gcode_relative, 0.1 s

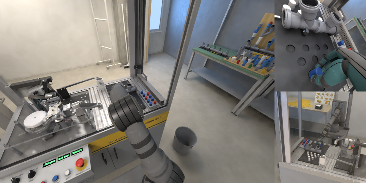R 552 -44 24, -9 13 -99, 56 -81 -16, 15, tips 13 25 104, 18 52 105, 3 52 105. Base. Camera 16 123 619, 69 -33 -65, -43 -90 0

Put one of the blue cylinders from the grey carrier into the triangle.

G91 G1 X-0.5 Y0.0 Z-1.3 A0.0 B0.0 C0.0 S0.0
